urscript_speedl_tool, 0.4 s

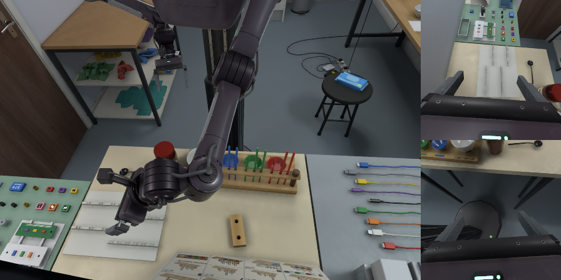R -222 689 876, 6 82 -56, -100 1 -8, 110. L -263 553 263, -67 73 11, 14 -1 99, 110. Base. Camera 831, -7 77 63, 100 9 0

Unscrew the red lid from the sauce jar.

speedl(in_tool([0.000, 0.000, 0.000, 0.00, 0.00, 0.00]), a=5) # right
rq_move(0) # right
speedl(in_tool([0.000, 0.000, 0.000, 0.00, 0.00, 0.00]), a=5) # left
rq_move(0) # left
set_base([0.002, 0.001, -0.031])
